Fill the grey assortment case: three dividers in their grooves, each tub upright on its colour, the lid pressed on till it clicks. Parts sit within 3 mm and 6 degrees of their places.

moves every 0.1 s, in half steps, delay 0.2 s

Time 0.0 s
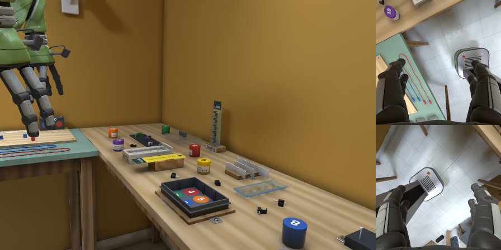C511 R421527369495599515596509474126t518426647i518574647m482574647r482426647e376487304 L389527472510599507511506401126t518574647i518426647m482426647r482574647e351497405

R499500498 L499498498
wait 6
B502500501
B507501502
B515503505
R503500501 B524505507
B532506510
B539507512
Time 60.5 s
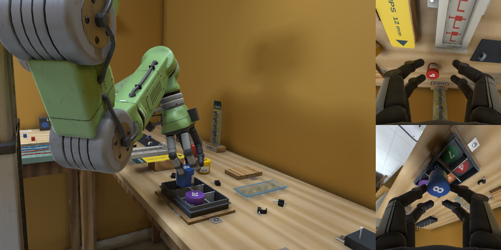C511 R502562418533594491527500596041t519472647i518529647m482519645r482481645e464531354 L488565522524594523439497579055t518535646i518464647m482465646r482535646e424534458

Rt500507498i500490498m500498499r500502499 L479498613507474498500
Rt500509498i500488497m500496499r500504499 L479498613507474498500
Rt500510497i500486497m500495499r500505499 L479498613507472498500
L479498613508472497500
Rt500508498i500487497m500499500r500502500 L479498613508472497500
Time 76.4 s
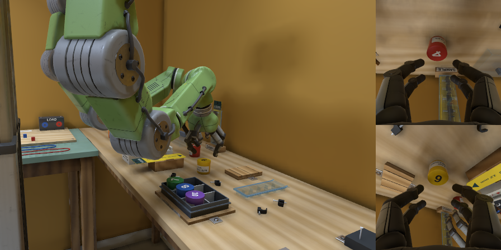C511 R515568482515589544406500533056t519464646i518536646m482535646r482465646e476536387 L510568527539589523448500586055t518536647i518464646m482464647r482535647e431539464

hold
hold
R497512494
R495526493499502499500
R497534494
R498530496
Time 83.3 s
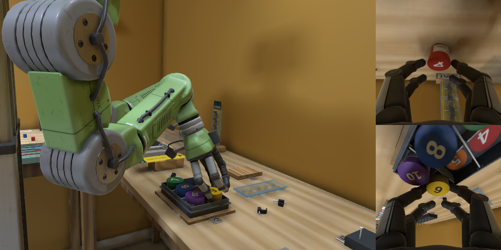C511 R519574413544589488527500596042t519471647i518529647m482514644r482485644e461539353 L510575526539589524448500586045t518530647i518469646m482469647r482530647e430540462

Rt500498500i500502500r500496500 Lt500495500i500504500m500504500r500495500
R499496499t500495500i500505500m500509501r500491501 Lt500496499i500506499m500504499r500496499
R499482499t500494500i500506500m500515502r500485502e501488501 Lt500488496i500520495m500518495r500483494e500502500
R501466499500498500500t500497500i500504500m500514501r500486502 L499496499t500480493i500531489m500528490r500473489
R515456495500490500500m500510501 L499482499t500478492i500533487m500526489r500474489
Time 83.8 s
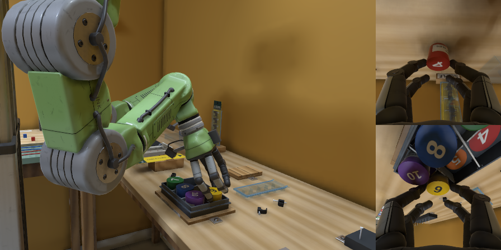C511 R519573413544589487527500596052t519465647i518533647m482525646r482475645e461538353 L510575526539589524448500586040t518528646i518471646m482479645r482520645e430540462

R529454491500482503500m500505500r500495500 L499464499t500476492i500533488m500516494r500484494
R543464488500474503500 L498442490500502500500t500480494i500527491m500505499r500495499
R552476485500468503500 L498428479499506501500t500484496i500523494m500500501r500500502
R554486485500466503500m500501500 L497436446499514501500t500488497i500518495m500497502r500504502
R554490485500466503500 L497452417499522504500t500491498i500514497m500493503r500507503
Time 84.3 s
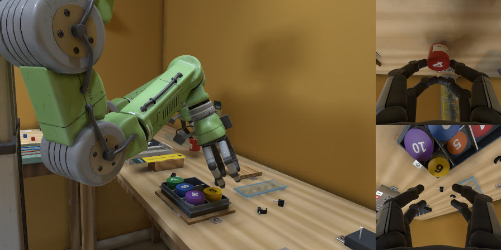C511 R527563411544590495510501600055t519464647i518535647m482535646r482465646e459536355 L510565524539589523450500586039t518527646i518472646m482493641r482506641e431539463

R554490485500466503500 L496476397499526504500t500492499i500511498m500491503r500509503
R556488486500466500500 L496490391497528503500t500494499i500509498m500491503r500509503
R556490486501466499500 L495498390497530503500t500495499i500507499m500492502r500507502
R554492485501466499500 L495500390497530503500i500506499r500506502
R549494485501470496500 L496502388499530501500i500507499r500503501
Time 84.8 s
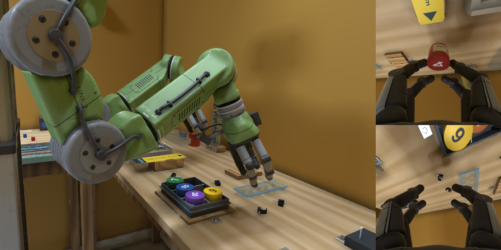C511 R540561408541591507482501598055t519464647i518535647m482535646r482465646e459536360 L509559503541590515467499594040t518528647i518472647m482483645r482515644e427538458

R542498487501474496500 L497502390499528501500t500493498i500510497m500501499r500499499
R529506491500482497500 L495500390497528500500t500491498i500513497m500504499r500496499
R518512495501488499500 L495500390497530500500m500505499r500495499
R507510498 L495500390499530499500t500490497i500515496m500505498r500495498
L497500390497530497500i500514497m500503499r500497499
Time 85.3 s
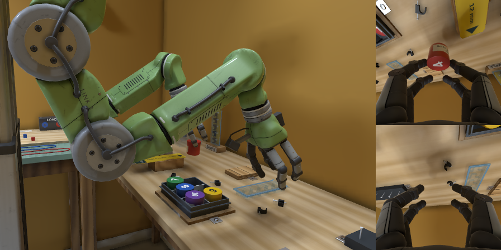C511 R552562405539590517460500591055t519464647i518535647m482535646r482465646e463537365 L508559472542591503494500600040t518528647i518472647m482483645r482516645e416538452

L495500390497530497500t500492498i500512497m500499500r500501500
L495502393498530496500t500493498i500511497m500497501r500503501e483496506
L495502401498526496500i500510498e488498508
L497504414497522497500e496500507
L497508438497516497500t500492498i500512497m500501500r500499500
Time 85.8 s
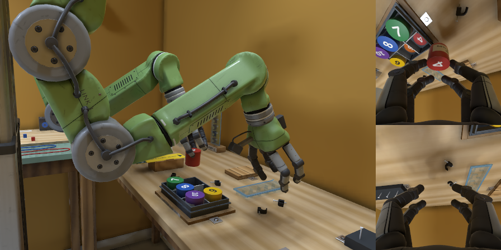C511 R552562405540590518459500591055t519464647i518535647m482535646r482465646e463537365 L507559444543590492519499598040t518528647i518471647m482483644r482515644e411538454

L498510460499512499500t500491498i500514496m500503499r500497499
L499508480i500515496
L498504493i500514497
Li500513497m500500501r500500501
Li500512497r500501500
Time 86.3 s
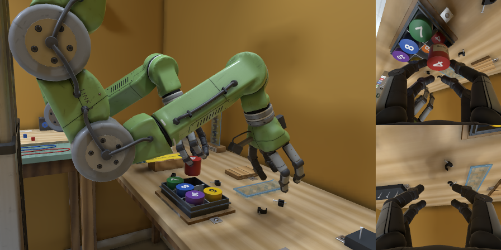C511 R552563405540590518459500591055t519464647i518535647m482535646r482465646e463537365 L507561435543589488527500596040t518528647i518472647m482485644r482513644e411539455

Lt500492498m500498500r500502500
L499500499t500493498i500510497m500498500r500502500
L499502499i500509498m500497501r500503501
L499516499i500511498m500499501r500501501
L497532500t500490497i500514496m500503499r500497499
L497546500t500490498i500515496m500504498
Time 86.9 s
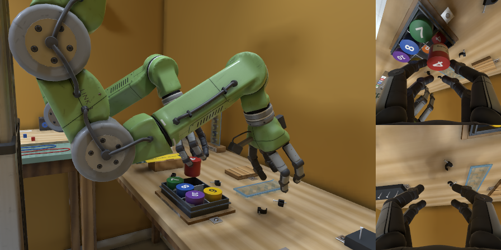C511 R552563405540590518459500591055t519464647i518535647m482535646r482465646e463537365 L507563435543589488527500596040t518528647i518471647m482483645r482516645e411539455

L496552499
L496544499i500514497m500501500r500499500
L497530500
L500514500t500492498i500512497m500498501r500502501
Lt500493498i500511497m500497501r500503501
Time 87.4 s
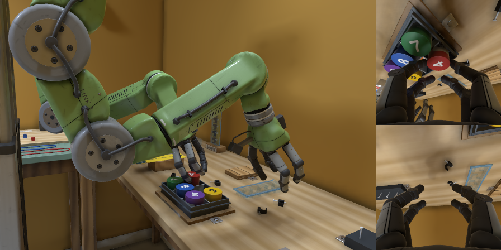C511 R552563405540590518459500591055t519464647i518535647m482535646r482465646e463537365 L506574435543589488527500596040t518528647i518472647m482486644r482513644e407540456

L499500499t500494499i500509498m500495501r500504501
Lt500495499i500508498r500504501
Lt500496499i500506499m500498501r500502501
Lt500498500i500502500m500501500r500499500
L500498500t500500499i500499500
Lt500501500i500499500m500501499r500499499
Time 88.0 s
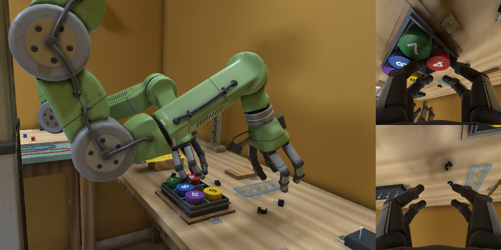C511 R552563405540590518459500591055t519464647i518535647m482535646r482465646e463537365 L506574435543589488527500596042t518529647i518471647m482482645r482516645e407540456

Lt500502500i500498500m500499500r500501500
Lt500502500i500498500m500498500r500503500
L497496500t500505500i500495500m500492501r500508501
L497482500t500508500i500493500m500485502r500516502
L497466503t500506500i500496500m500486502r500515502
L498452520500492500500t500501500i500499500m500490501r500511501
L496444540500484503500m500495500r500506500
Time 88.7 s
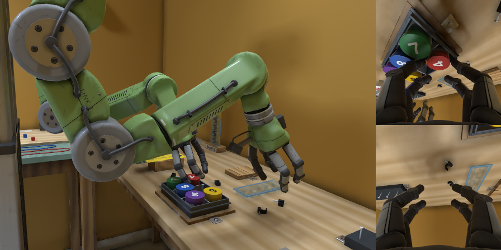C511 R552563405540590518459500591055t519464647i518535647m482535646r482465646e463537365 L506573435543589488527500596053t518535647i518466647m482475646r482523646e407540455

L495448563500474503500m500497500
L492458577502468504500
L491466584502466504500
L493470585500466503500
L494476575501470501500
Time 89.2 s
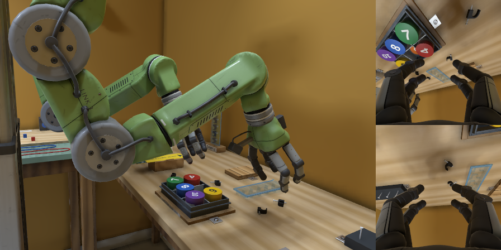C511 R552563405540590518459500591055t519464647i518535647m482535646r482465646e463537365 L505560449543590496508501600055t518536647i518464647m482465647r482535646e410538453

L493484564501474501500
L495496547501480501500
L496506531501486501500
L498506514
hold
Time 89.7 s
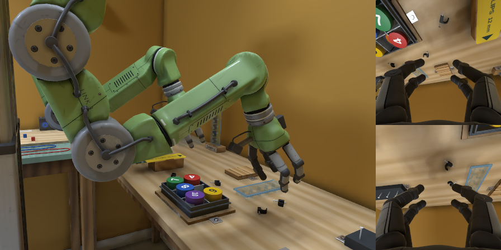C511 R552563405540590518459500591055t519464647i518535647m482535646r482465646e463537365 L504556465542591505486501599055t518536647i518464647m482465647r482535646e412537452

hold
hold
R506498484500504500500 L497500516500496500500
R518496468500510500500 L492502539500492500500
R531492447500518500500 L479504562500484503500
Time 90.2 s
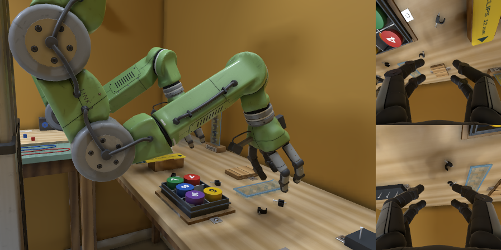C511 R552563405540590518459500591055t519464647i518535647m482535646r482465646e463537365 L504557467542591506484500599055t518536647i518464647m482465647r482535646e412537452

R540490431497524500500 L463504580499478504500
R543492426499526499500 L446504589497474506500
R540496429499524499500 L437504594497472506500
R530504446499518499500 L430504593500472506500
R518510465499512499500 L427506593500470506500
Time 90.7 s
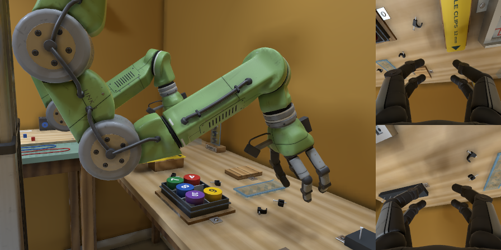C511 R562561388542590510478500598055t519464647i518535647m482535646r482465646e467537367 L494558488537592512465502594055t518536647i518464647m482465647r482535646e411537449

R508510485 L427506593502470504500
R503504494 L425506594502470504500
L425506594502470504500
L427506593502470504500
R497498500 L427506593503470503500
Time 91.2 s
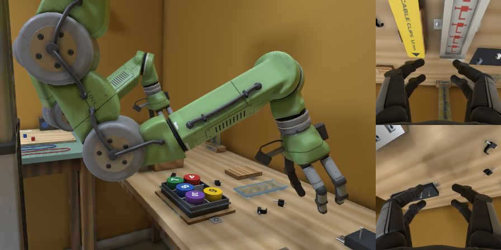C511 R565563383543590507483500599055t519464647i518535647m482535646r482465646e468537367 L478559510530593519445501583055t518536647i518464647m482465647r482535646e413536447

L427504593503468503500
L427504593503468503500
L427504593503470503500
L427506593504470501500
L427506596504470501500
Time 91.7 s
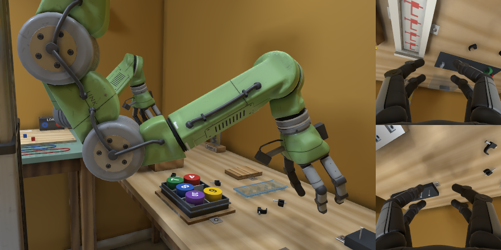C511 R565563383543590507483501599055t519464647i518535647m482535646r482465646e468537367 L460561534523594527425499566055t518536647i518464647m482465647r482535646e419537452

L428504594506470500500
L428504594507470501500
L427506593507470501500
L427504593507470498500
L427504593507470498500
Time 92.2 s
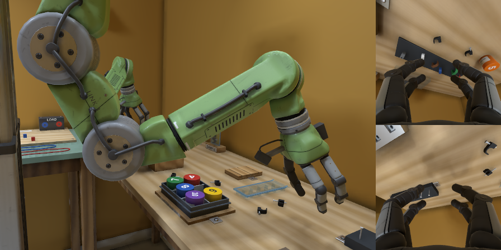C511 R565563383543590507483501599055t519464647i518535647m482535646r482465646e468537367 L439563561514592536409497542055t518536647i518464647m482465647r482535646e421537469

L427504593507470498500
L425504592508470497500
L425502589508472497500
L426502573510474498500
L431502556508478497500
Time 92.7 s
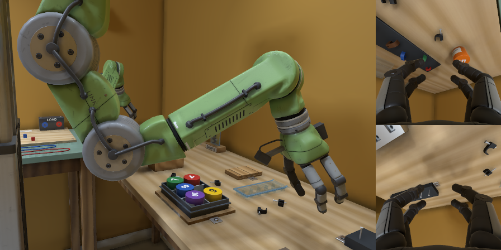C511 R565563383543590507483501599055t519464647i518535647m482535646r482465646e468537367 L420565585507590543402499518055t518536647i518464647m482465647r482535646e418534486

L448512531507484498500
L468516512
L487514499
hold
L500500497
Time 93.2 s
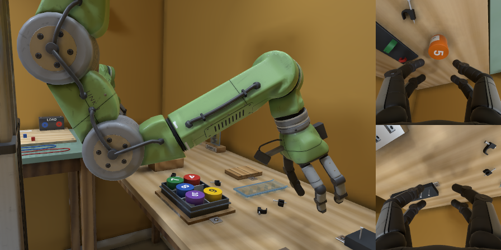C511 R565563383543590507483501599055t519464647i518535647m482535646r482465646e468537367 L409568593503588547400500506055t518536647i518464647m482465647r482535646e415533490

hold
hold
L501512496
L504528493500498497500
L504534493
L501528496500500500500
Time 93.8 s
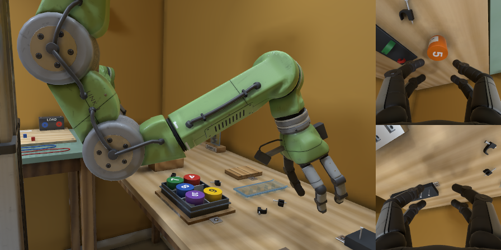C511 R565563383543590507483501599055t519464647i518535647m482535646r482465646e468537367 L409569593502588547400499506055t518536647i518464647m482465647r482535646e415533489

L500516497
hold
L499498499
L499498499
Lt500497500i500503500m500503500r500497500
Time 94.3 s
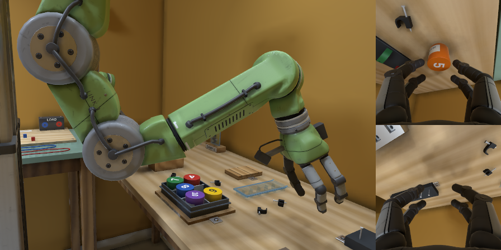C511 R565563383543590507483501599055t519464647i518535647m482535646r482465646e468537367 L409575593503588547400500506055t518536647i518464647m482465647r482535646e415535488

L500500497t500491500i500509500m500508500r500492500
Lt500497499i500504499m500503500r500497500
Lt500490497i500515496m500515497r500486497
Lt500495500i500501500m500504500r500497500
Lt500501501m500504501r500496501
Lt500495499i500510498m500506499r500494499
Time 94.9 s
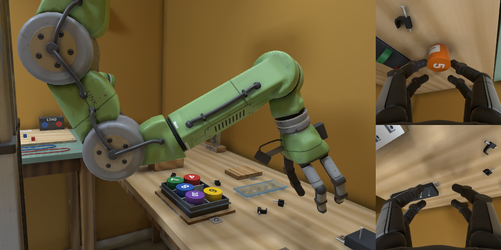C511 R565563383543590507483501599055t519464647i518535647m482535646r482465646e468537367 L409576593503588547400500506042t518529646i518471646m482476645r482524645e415535488

Lt500486495i500525492m500519493r500481493
L499496499t500477491i500534486m500529486r500471487
L499480499t500478492i500531488m500521490r500479491
L500458497t500477493i500531489m500510497r500489497
L508434488500502500500t500480495i500528491m500504500r500496500
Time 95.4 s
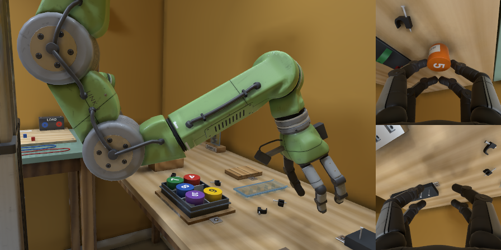C511 R565563383543590507483501599055t519464647i518535647m482535646r482465646e468537367 L409575593503588547400500506039t518528646i518473646m482495639r482506639e415535488

L519422474499508501500t500483495i500525492m500502500r500498500
L540434447494516503500t500486496i500521494m500499501r500502501
L560458425493524505500t500490497i500516496m500495502r500506502
L572482409490528505500t500492498i500513497m500492503r500508503
L575494406490530505500t500493499i500510498m500491503r500509503
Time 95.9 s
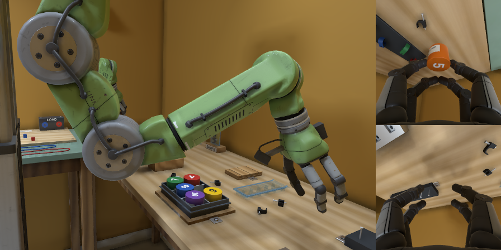C511 R565563384543590507483501599055t519464647i518535647m482535646r482465646e468537367 L415561586505589545401499513039t518528646i518472646m482493641r482508641e416533487

L575498406490530505500
L576500407490530505500t500491498i500513497m500498500r500501500
L576500407492532503500t500490497i500514496m500502499r500498499
L576500404492532500500
L576500404492532500500t500489497i500515496m500503499r500497499
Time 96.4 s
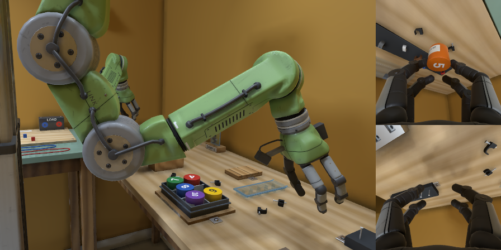C511 R565563383543590507483501599055t519464647i518535647m482535646r482465646e468537367 L436559560512593536409495541040t518529647i518472647m482485644r482516644e421536469

L575500406493532502500i500516496r500497499
L575502406493532502500m500502500
L575502406493532499500r500499500
L575502406493532499500
L572500406494532500500t500490498i500514497m500499501r500502501
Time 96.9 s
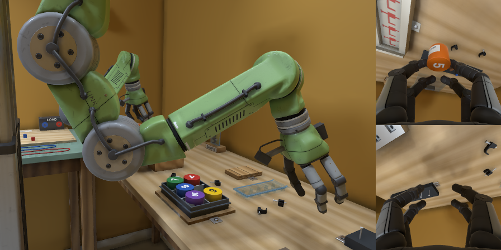C511 R565563383543590507483501599055t519464647i518535647m482535646r482465646e468537367 L455559536519594527423497564040t518528647i518472646m482488643r482512643e420536455

L570500404496532499500t500491498i500513497m500498501
L570500402496532496500m500497501r500503501
L569500400496532496500t500492498i500512498m500497501r500503501
L566500400496532496500t500493498i500511498m500497501r500503501
L562500399496532496500
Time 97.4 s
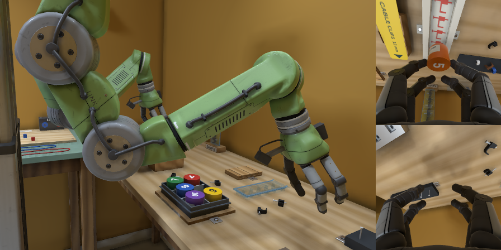C511 R565563383543590507483501599055t519464647i518535647m482535646r482465646e468537367 L474559511525595518444500583040t518528647i518472647m482486644r482515644e415536448

L557502395496532496500m500499500
L554502393497532494500t500491498i500513497m500501499r500499500
L551500390498532493500i500514496m500503499r500497499
L547500389498532493500t500490498i500515496
L546500390498532493500i500514496
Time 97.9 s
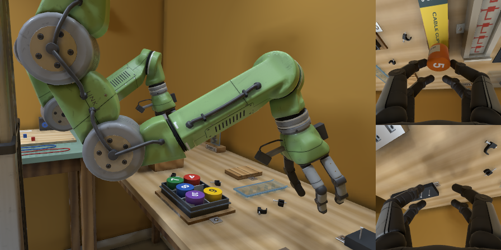C511 R565563383543590507483501599055t519464647i518535647m482535646r482465646e468537367 L487559488531594510465502594040t518529647i518472647m482485644r482516644e410536447

L546500390498532493500
L544500389500532492500t500491498i500512497m500499500r500501500
L543502387500532492500t500492498i500511498m500497501r500503501
L543500387500532492500t500493498i500510498m500496501r500504501
L544500386500530492500
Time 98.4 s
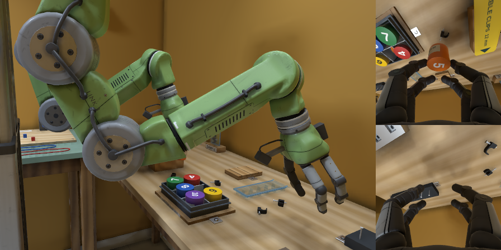C511 R565563383543590507483501599055t519464647i518535647m482535646r482465646e468537367 L500559457539592500495502600040t518529647i518472647m482486644r482515644e409538453

L544500389499530489500m500499500r500501500
L539502398501528490500t500491497i500514496m500502499r500498499
L534504409501526490500t500489497i500516495m500505498r500495498
L525508434501520493500t500488497i500518495m500506498r500494498
L516510455500512494500t500487497i500519495m500506498r500494498
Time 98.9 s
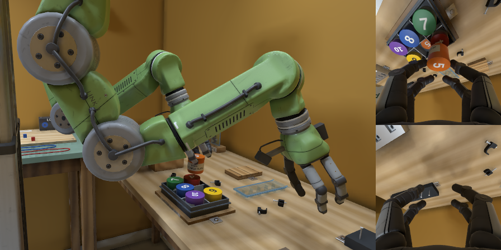C511 R565563383543590507483501599055t519464647i518535647m482535646r482465646e468537367 L511560430544589491519500598040t518528646i518472647m482485644r482515644e418540454

L507508477i500518495
L500504492499502499500t500488497i500517495m500501500r500499500
Lt500490497i500515496m500497501r500503501
Lt500491498i500513497m500495502r500505502
Lt500492498i500512497m500494502r500505502
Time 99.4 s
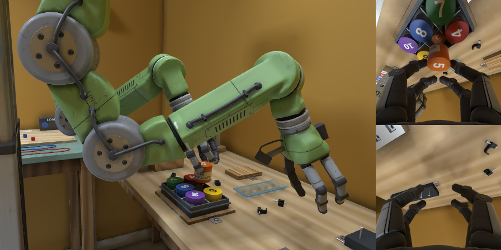C511 R565563383543590507483501599055t519464647i518535647m482535646r482465646e468537367 L513561424546588489524500597040t518528647i518472647m482490642r482511642e419541453

Li500511497
Li500512497m500498500
Lt500491498i500514497m500501500r500499500
L499500501t500490497i500515496m500503499r500498499
L497500503t500489497i500516496r500497499
Li500515496r500498499
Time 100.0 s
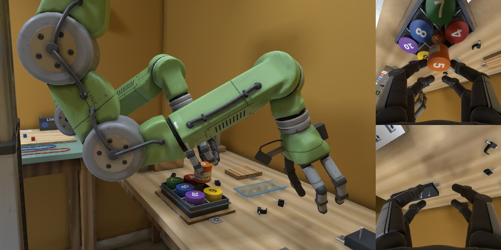C511 R565563383543590507483501599055t519464647i518535647m482535646r482465646e468537367 L513561424546588489525500597040t518529647i518472647m482486644r482515644e419541453

Lt500490498
Li500514496r500501500
Lt500491498i500514497m500499501
L496508499i500513497r500502501
L496524496i500512497m500498501r500502501
L496542496t500492498
L496552499m500498500r500502500
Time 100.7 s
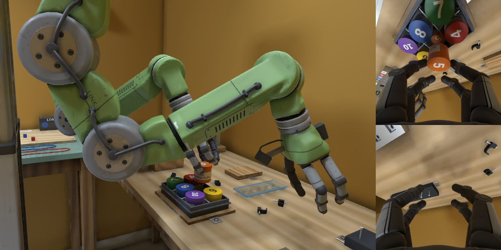C511 R565563383543590507483501599055t519464647i518535647m482535646r482465646e468537367 L513563424546588489524500597040t518528647i518472647m482486644r482514644e418541454

L497550500i500511497
L497538500i500512497r500501500
L497522500t500491498i500514497m500502500r500499500
L497510500t500489497i500516496m500504499r500496499
hold
